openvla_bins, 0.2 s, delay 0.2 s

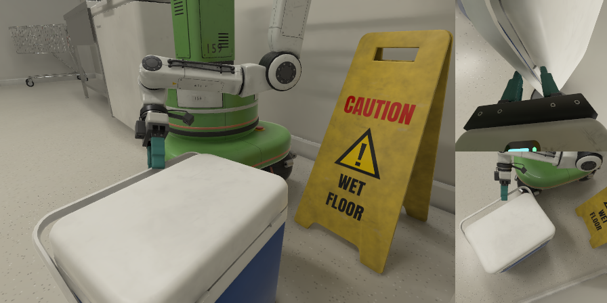R -168 37 594, 14 92 -37, 42 -40 -81, 38. Camera 591, -2 -92 -40

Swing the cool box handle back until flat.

154 116 110 160 111 148 103
